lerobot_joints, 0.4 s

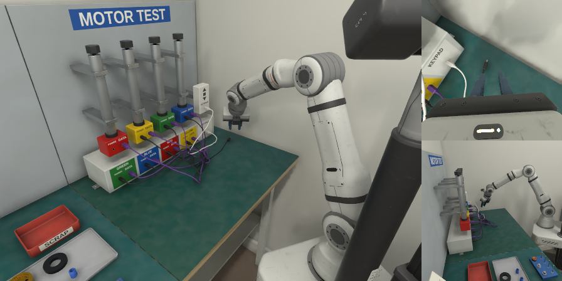R joints -11 24 96 -26 37 49, 692 66 101, 47 -17 -87, -34 -94 0, 30. Torso joints 329. Base. Camera -269 484 616, 83 -26 -49, -30 -95 0
{"j1.pos": -11.2, "j2.pos": 24.2, "j3.pos": 95.9, "j4.pos": -25.8, "j5.pos": 36.5, "j6.pos": 49.1, "grip.pos": 27, "t1.pos": 328.6, "forward.pos": 0.0, "left.pos": 0.0, "turn_left.pos": 0.0}

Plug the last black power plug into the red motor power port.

{"j1.pos": -11.0, "j2.pos": 32.3, "j3.pos": 89.7, "j4.pos": -28.0, "j5.pos": 35.3, "j6.pos": 52.8, "grip.pos": 27, "t1.pos": 328.7, "forward.pos": 0.2, "left.pos": 0.0, "turn_left.pos": 0.0}
